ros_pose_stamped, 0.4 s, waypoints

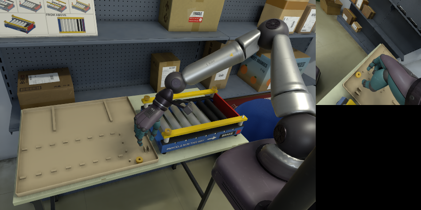R 365 280 114, 0 -1 -100, -27 96 0, 19, tips 15 23 124, 15 71 126, 6 44 74, -10 40 66, -22 39 59. Base. Camera -156 539 710, 71 -38 -59, -39 -91 13
pose: {position: {x: 0.3654, y: 0.2797, z: 0.1140}, orientation: {x: 0.137, y: -0.991, z: 0.002, w: 0.002}}
gripper: {position: 0.0194}
thumb: {thumb_x: 0.0147, thumb_y: 0.0229, thumb_z: 0.1245}
index: {index_x: 0.0151, index_y: 0.0710, index_z: 0.1259}
middle: {middle_x: 0.0065, middle_y: 0.0436, middle_z: 0.0741}
ring: {ring_x: -0.0097, ring_y: 0.0405, ring_z: 0.0664}
little: {little_x: -0.0216, little_y: 0.0393, little_z: 0.0595}
base: {forward: 0.0000, left: 0.0000, turn_left: 0.000}

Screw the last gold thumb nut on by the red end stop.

pose: {position: {x: 0.3617, y: 0.3008, z: 0.0619}, orientation: {x: -0.127, y: -0.992, z: -0.001, w: -0.002}}
thumb: {thumb_x: 0.0149, thumb_y: 0.0227, thumb_z: 0.1245}
index: {index_x: 0.0150, index_y: 0.0712, index_z: 0.1259}
middle: {middle_x: 0.0064, middle_y: 0.0436, middle_z: 0.0739}
ring: {ring_x: -0.0097, ring_y: 0.0405, ring_z: 0.0665}
little: {little_x: -0.0214, little_y: 0.0393, little_z: 0.0595}
base: {forward: 0.0001, left: -0.0002, turn_left: 0.000}
